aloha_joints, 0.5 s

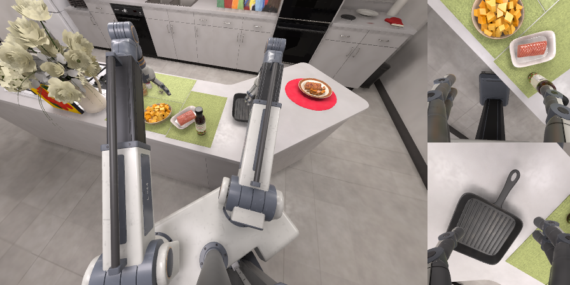R joints 43 109 136 0 -109 -128, 436 -529 1126, 0 0 -100, 9 100 0, 108, tips 0 -63 146, 12 62 147, -12 62 147. L joints -20 113 229 0 -113 110, 611 -40 1200, 0 0 -100, 0 -100 0, 126, tips 0 75 145, 12 -74 147, -12 -74 147. Torso joints 683. Camera 22 -35 1640, 47 -26 -84, -48 -88 0
[-0.357, 1.971, 0.229, -0.001, -1.970, 1.927, 1.00, 0.000, 0.075, 0.145, 0.012, -0.074, 0.147, -0.012, -0.074, 0.147, 0.748, 1.899, 0.136, -0.002, -1.900, -2.230, 0.86, 0.000, -0.063, 0.146, 0.012, 0.062, 0.147, -0.012, 0.062, 0.147, 0.683]

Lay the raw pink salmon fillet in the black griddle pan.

[-0.219, 1.965, 0.227, -0.001, -1.964, 1.789, 1.00, 0.000, 0.075, 0.145, 0.012, -0.074, 0.147, -0.012, -0.074, 0.147, 0.546, 1.868, 0.132, 0.016, -1.866, -1.699, 0.64, 0.000, -0.051, 0.146, 0.012, 0.048, 0.147, -0.012, 0.048, 0.147, 0.683]
